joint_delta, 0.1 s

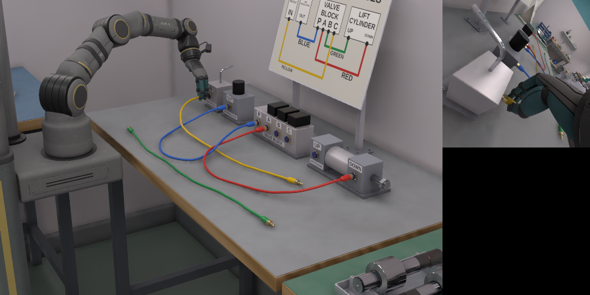R joints -37 57 -23 52 -13 93 121, 540 134 914, 1 0 -100, -15 -99 0, 6, tips 10 29 104, 20 47 106, 5 48 106. Torso joints 515. Base. Camera -461 -1754 1617, 46 80 -38, 87 -50 -1

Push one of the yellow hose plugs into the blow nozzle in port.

R513531502443504515496494t508538477i494478489m498478487 B500500500
